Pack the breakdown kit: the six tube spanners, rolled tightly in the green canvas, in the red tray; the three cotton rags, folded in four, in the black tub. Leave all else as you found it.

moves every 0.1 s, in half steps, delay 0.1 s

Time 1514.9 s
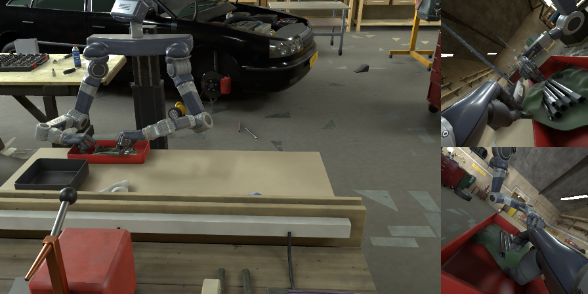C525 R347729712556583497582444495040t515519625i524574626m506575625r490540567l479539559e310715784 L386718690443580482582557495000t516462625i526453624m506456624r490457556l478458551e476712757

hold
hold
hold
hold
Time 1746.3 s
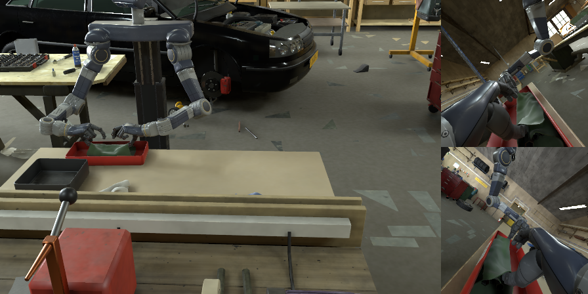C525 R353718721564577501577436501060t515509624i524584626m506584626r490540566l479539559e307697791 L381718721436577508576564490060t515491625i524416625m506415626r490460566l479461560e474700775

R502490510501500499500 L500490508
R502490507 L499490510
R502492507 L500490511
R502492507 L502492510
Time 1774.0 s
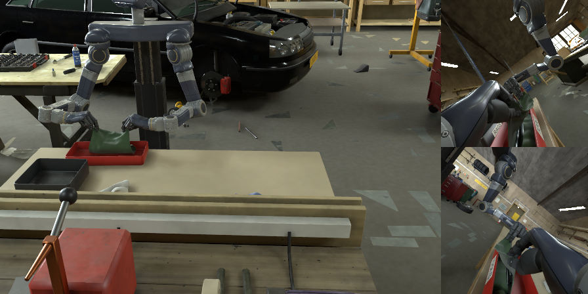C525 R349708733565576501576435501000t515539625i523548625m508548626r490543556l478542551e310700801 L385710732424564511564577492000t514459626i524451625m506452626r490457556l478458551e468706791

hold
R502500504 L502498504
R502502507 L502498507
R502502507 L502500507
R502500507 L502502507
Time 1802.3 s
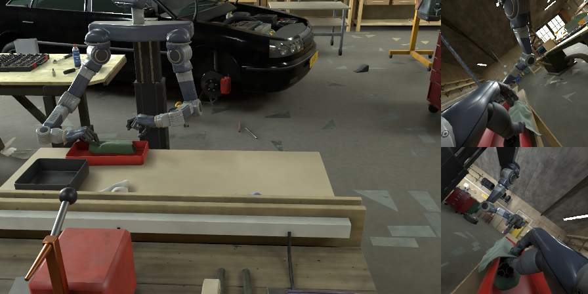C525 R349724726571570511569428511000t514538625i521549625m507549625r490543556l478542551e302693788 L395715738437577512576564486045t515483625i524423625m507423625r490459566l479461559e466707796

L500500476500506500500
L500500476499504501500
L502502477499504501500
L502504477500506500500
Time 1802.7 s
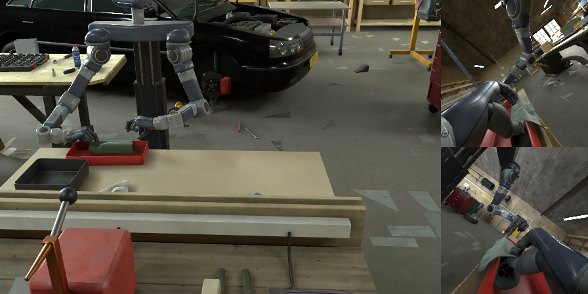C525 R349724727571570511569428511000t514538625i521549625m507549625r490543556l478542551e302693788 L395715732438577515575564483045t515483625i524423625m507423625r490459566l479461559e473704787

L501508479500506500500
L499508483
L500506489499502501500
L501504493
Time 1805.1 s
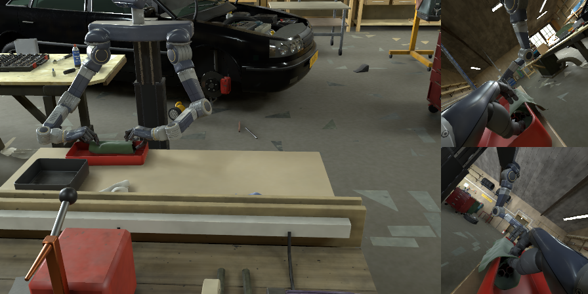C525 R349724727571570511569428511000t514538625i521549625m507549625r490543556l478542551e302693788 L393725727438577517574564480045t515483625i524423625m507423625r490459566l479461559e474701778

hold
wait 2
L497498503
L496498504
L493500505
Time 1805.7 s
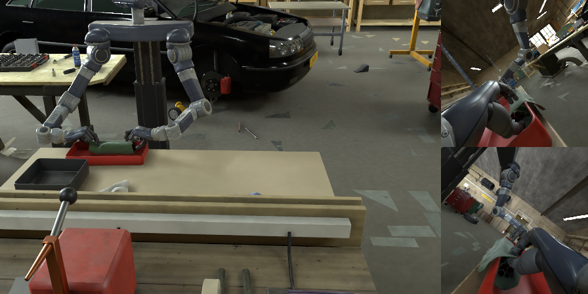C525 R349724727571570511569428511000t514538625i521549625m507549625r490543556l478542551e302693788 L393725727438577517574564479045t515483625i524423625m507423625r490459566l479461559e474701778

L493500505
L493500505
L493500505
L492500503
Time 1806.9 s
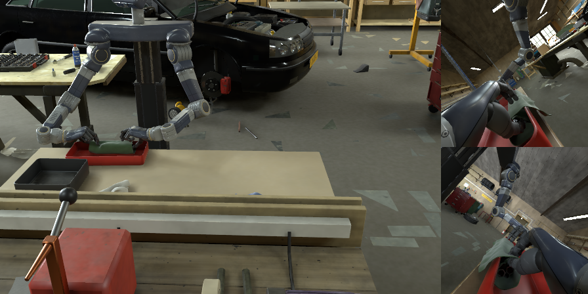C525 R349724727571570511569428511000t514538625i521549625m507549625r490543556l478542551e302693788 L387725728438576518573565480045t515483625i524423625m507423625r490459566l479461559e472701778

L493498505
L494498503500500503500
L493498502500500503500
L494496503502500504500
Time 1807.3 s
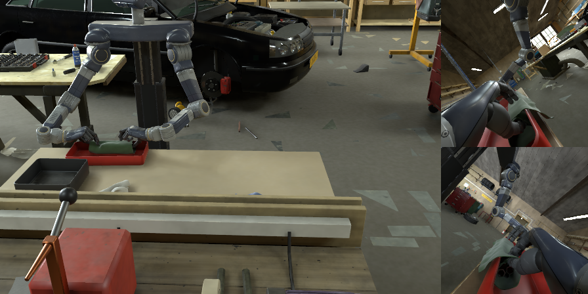C525 R349724727571570511569428511000t514538625i521549625m507549625r490543556l478542551e302693788 L385725728436575518572567480045t515483625i524423625m507423625r490459566l479461559e471702777

L496494504502500507500
L499494504502502510500
L500492503503502511500
L503492503503502511500
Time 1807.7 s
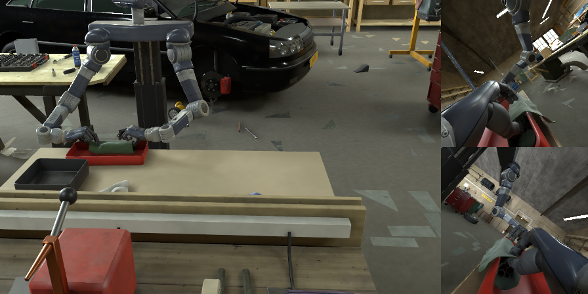C525 R349724727571570511569428511000t514538625i521549625m507549625r490543556l478542551e302693788 L384724729432571520568571480045t515483625i524423625m507423625r490459566l479461559e470702777

L503492503503502511500
L503492503503502511500
L503492503503502511500
L502494504503502508500
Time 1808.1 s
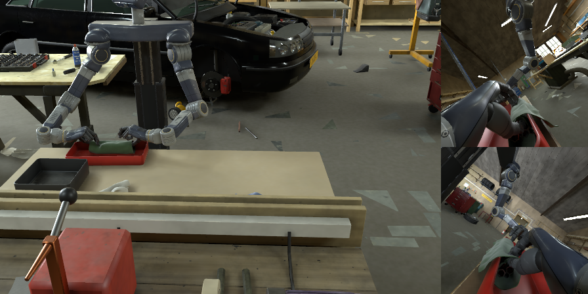C525 R349724727571570511569428511000t514538625i521549625m507549625r490543556l478542551e302693788 L385722729427564523562577482045t515484625i524423625m507423625r490459566l479461559e469702777

L502496504502502504500
hold
L501498501499500501500
hold
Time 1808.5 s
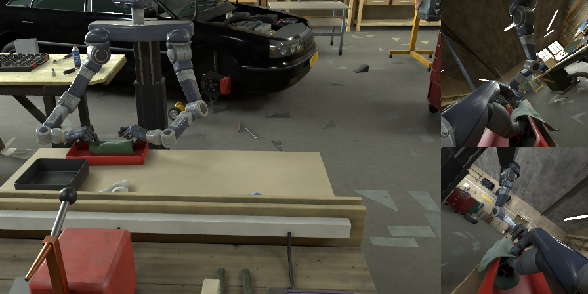C525 R349724727571570511569428511000t514538625i521549625m507549625r490543556l478542551e302693788 L385721729425562524559579482045t515484625i524423625m507423625r490459566l479461559e469702777

hold
hold
L502502504500490500500
L502504507500482500500e497514541
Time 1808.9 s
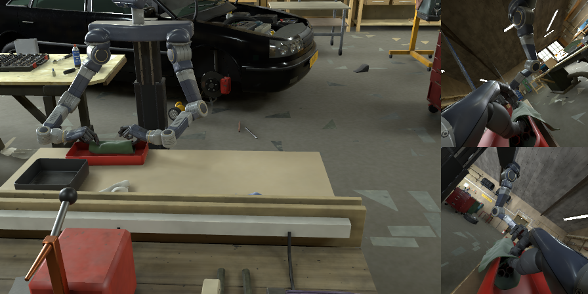C525 R349724727571570511569428511000t514538625i521549625m507549625r490543556l478542551e302693788 L385721729424562522559579483045t515484625i524423625m507423625r490459566l479461559e469703779

L502500507500488500500
hold
hold
hold
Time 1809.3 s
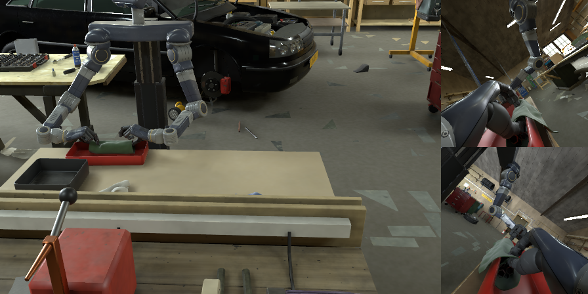C525 R349724727571570511569428511000t514538625i521549625m507549625r490543556l478542551e302693788 L385721730423562518560579487045t515484625i524423625m507423625r490459566l479461559e469704783

Lt500495500i500505500m500505500
hold
Lt500495500i500505500m500505500
Lt500500499i500505500m500505500
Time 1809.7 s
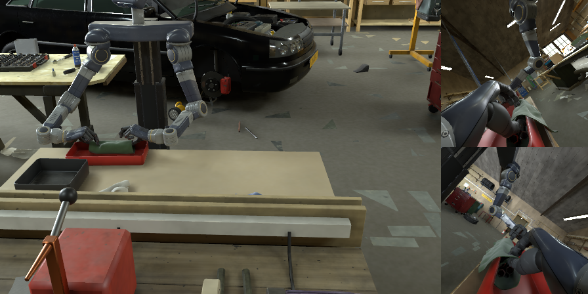C525 R349724727571570511569428511000t514538625i521549625m507549625r490543556l478542551e302693788 L385721730423562518560579486037t515480625i524428625m507428625r490459566l479461559e469704783

Lt500501500i500505500m500505500
Lt500501500i500505500m500505500
Li500505500m500505500
Li500505500m500505500
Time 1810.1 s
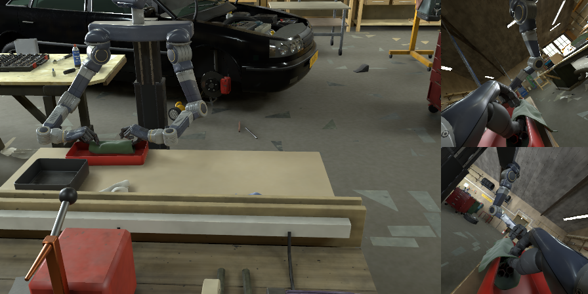C525 R349724727571570511569428511000t514538625i521549625m507549625r490543556l478542551e302693788 L385721730423562518560579486031t515481625i524434625m507434625r490459566l479461559e469704783

Li500505500m500505500
Li500505500m500505500
Li500505500m500505500
Li500505500m500505500
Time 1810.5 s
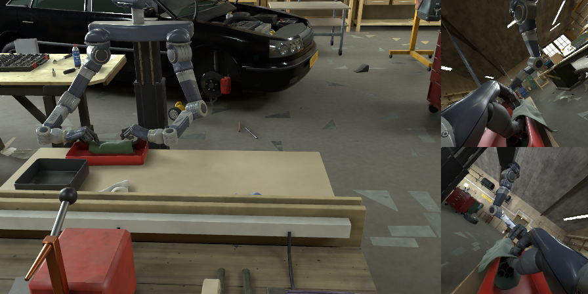C525 R349724727571570511569428511000t514538625i521549625m507549625r490543556l478542551e302693788 L385721730423562518560579487025t515481625i524441626m507441625r490459566l479461559e469704783

Li500505500m500505500
Li500506500m500506500
Li500506500m500506500
Li500506500m500506500
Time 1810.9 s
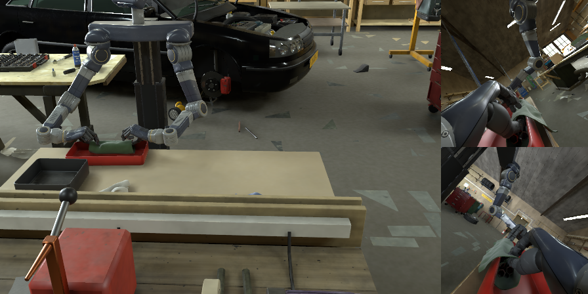C525 R349724727571570511569428511000t514538625i521549625m507549625r490543556l478542551e302693788 L385721730423562518560579487018t515481625i524447626m507448626r490459566l479461559e469704783

Li500506499m500506500
Lt500488498i499505498m499503498
Lt501478496i497508497m499507496r500500497l500500498
Lt502470491i496510495m498510493
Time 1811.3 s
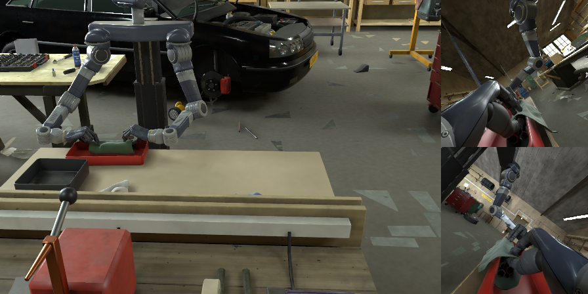C525 R349724727571570511569428511000t514538625i521549625m507549625r490543556l478542551e302693788 L385721730423562518560579487002t515471623i523454624m506454624r490459565l479461559e469704783

L501500501t502476492i497510495m499510494r500500497l501500497
L503502503t503476492i497510495m498511494r500500497
L504504501l501499497
L504504501r500500497
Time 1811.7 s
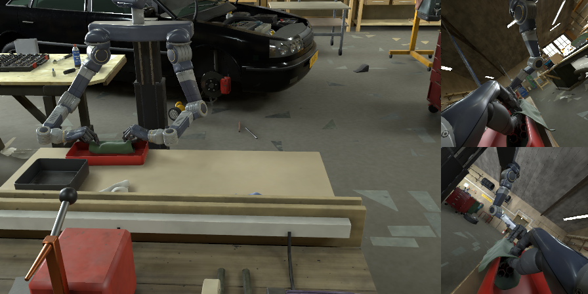C525 R349724727571570511569428511000t514538625i521549625m507549625r490543556l478542551e302693788 L385722730423562518560579487000t515469623i523455624m505454624r491460561l479461556e469704783

L504504501t503476492m499511494r499500497l500500498
L504504501l500500498
L506504500t503476491r500499497l500500498
L506504500l500499498
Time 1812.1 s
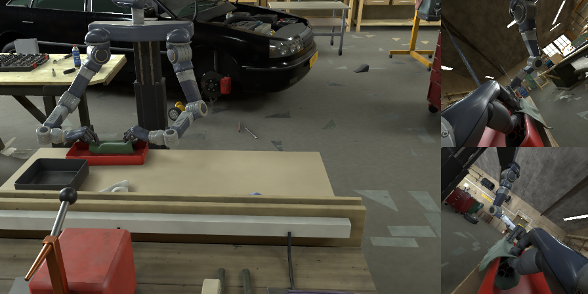C525 R349724727571570511569428511000t514538625i521549625m507549625r490543556l478542551e302693788 L386723729423562518560579487000t515468624i523455624m506454625r490459558l479460553e469704783

L506504503t503476491r500499498
L506504503r499499499l500499499
L504504501m498512493r499499499l500499499
L504506501t502478492i497509495m498511493r500498499
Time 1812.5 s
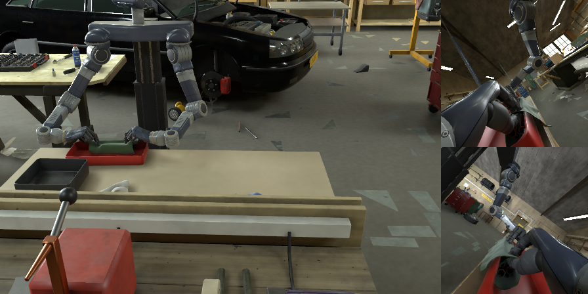C525 R349724727571570511569428511000t514538625i521549625m507549626r490543556l478542551e302693788 L386724729423561518560579487000t515468624i523455624m506454625r490458556l478459551e469704783

L506506503t502477491i496510495
L506506503t502476491m498512493
L506506503t502475491i495509496
L506504503
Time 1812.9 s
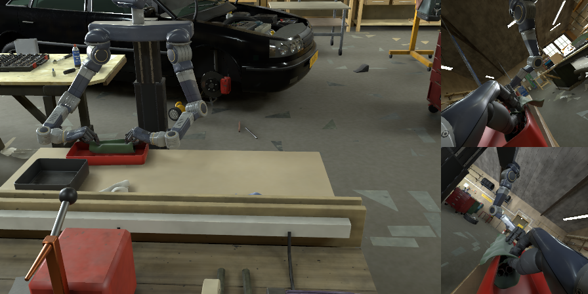C525 R349724727571570511569428511000t514538625i521550625m507549626r490543556l478542551e302693788 L387725729423562518560579487000t516468624i525456624m507454625r490457556l478459551e469704783

L507502501
hold
hold
hold
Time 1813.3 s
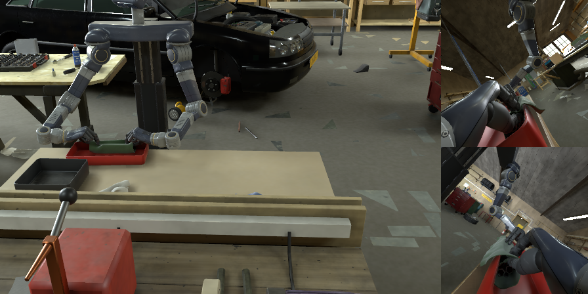C525 R349724727571570511569428511000t514538625i521550625m507549626r490543556l478542551e302693788 L387725729423561518560579487000t516468624i524456624m507453625r490457556l478459551e469704783

hold
hold
hold
hold
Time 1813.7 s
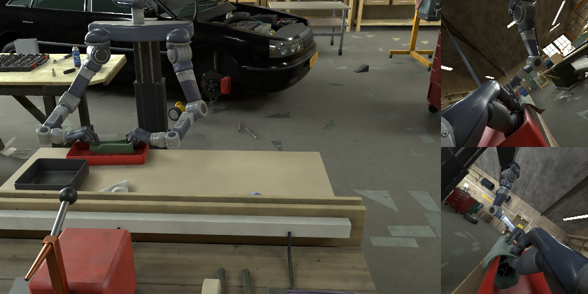C525 R349724727571569511569428511000t514538625i521550625m507549626r490543556l478542551e302693788 L387725729423561518560579486000t516468624i524456624m507453625r490457556l478459551e469704783

hold
hold
hold
hold
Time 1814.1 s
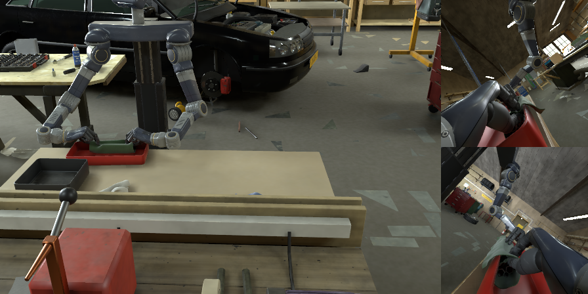C525 R349724727571569511569428511000t514538625i521550625m507549626r490543556l478542551e302693788 L387725729423561518560579486000t516468624i524456624m507453625r490457556l478459551e469704783

hold
hold
hold
hold
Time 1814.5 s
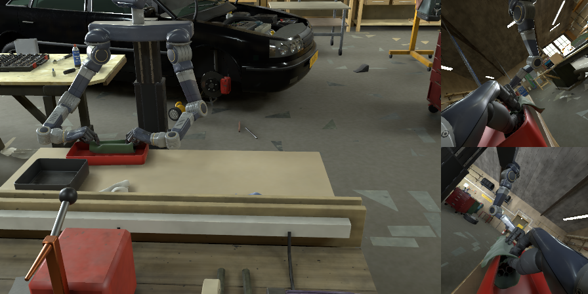C525 R349724727571569511569428511000t514538625i521550625m507549626r490543556l478542551e302693788 L387725729423561518560579486000t516468624i524456624m507453625r490457556l478459551e469704783

hold
R499496501 L503498500
R500494500 L503494500
R500494500 L504494498
R500494500 L503494497
R499494501 L501492499
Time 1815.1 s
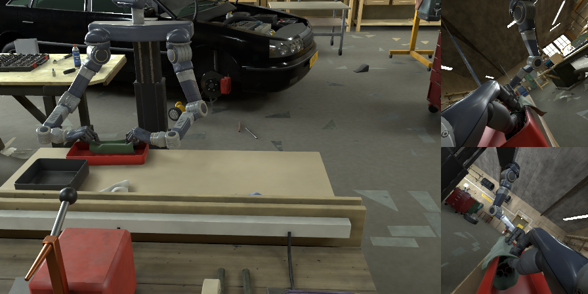C525 R349723726571570511569428511000t514538625i521550625m507549626r490543556l478542551e302693788 L387725729423562518560579487000t516468624i524456624m507453625r490457556l478459551e469704782

R499492501 L503492500
R500492500 L503492500
R500494500 L501492499
R500494500 L503492497
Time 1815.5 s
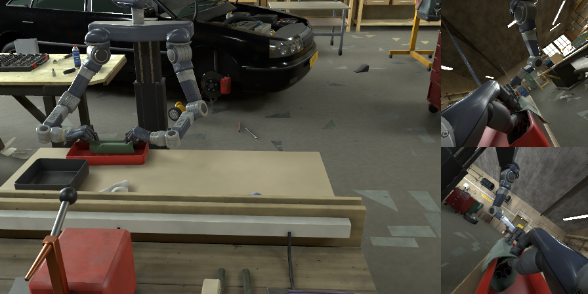C525 R349722726571570511569428511000t514538625i521550625m507549626r490543556l478542551e302693788 L387723728423562518560579487000t516468624i524456624m507454625r490457556l478459551e469704782

R500494500 L503492497
R501494501500500500500 L501492499
R500494503
R499494501 L501494501
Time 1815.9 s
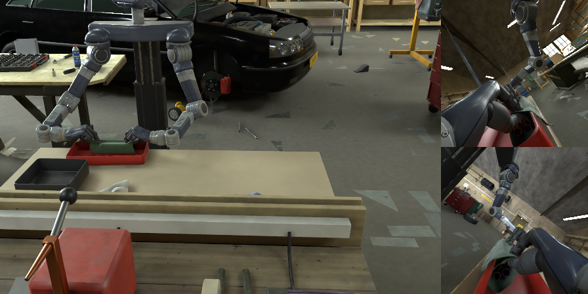C525 R349721726571570511569428511000t514538625i521550625m507549626r490543556l478542551e302693788 L387722728423562518560579487000t516468624i524456623m507454625r490457556l478459551e469703781

R500494500 L501492501t501482494i496505498m498509495
L501492499t502479493i496506497m498510494
R501496501 Lt501481494i497506497m498509495
Lt501488497i499503499m498505497
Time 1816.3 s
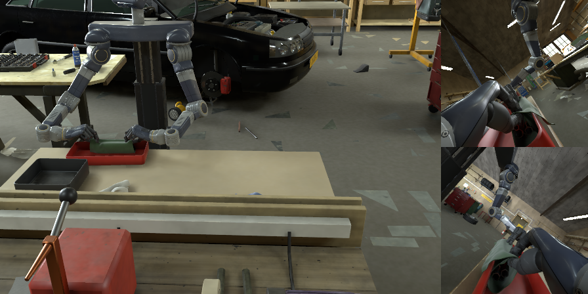C525 R349721726571569511569428511000t514538625i521550625m507549626r490543556l478542551e302693788 L387721727423562518560579486000t515469624i523456623m506454625r490457556l478459551e470703781

L501498501
Lm501505497
hold
hold
hold
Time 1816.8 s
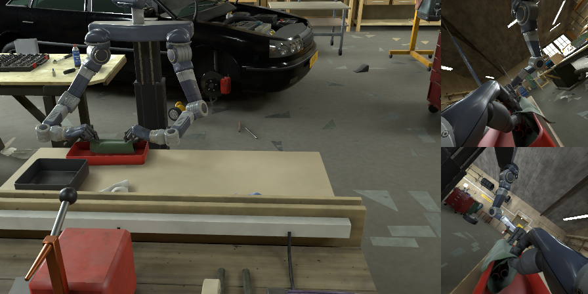C525 R349721726571569511569428511000t514538625i521550625m507549626r490543556l478542551e302693788 L387721727423562518560579487000t515468624i523455624m505453625r490457556l478459551e470703781

Lt502483494i498506497m500508495
Lt502482494i498507497
hold
hold
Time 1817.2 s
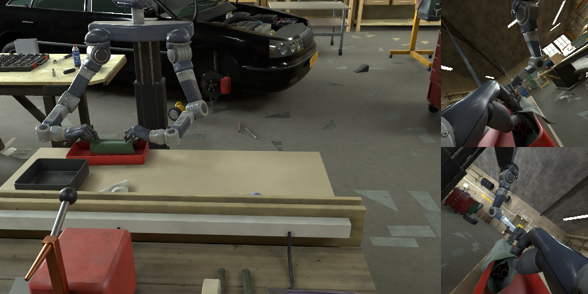C525 R349721726571569511569428511000t514538625i521550625m507549626r490543556l478542551e302693788 L387721727423562518560579487000t516468624i524456624m508453625r490457556l478459551e470703781

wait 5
R500496503 L501496501
R500494500
R500494500 L503494500
R500494500e493492496 L503492500
